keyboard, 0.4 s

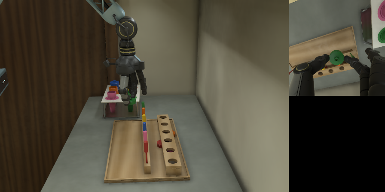R -67 409 1152, 1 100 0, 32 0 95, 43, tips 0 -35 176, 30 95 176, 0 31 178, -30 95 176. Camera 570, -1 33 94, 100 2 0

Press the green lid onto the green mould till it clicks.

> a4 r3 w95 i1 e12 x14
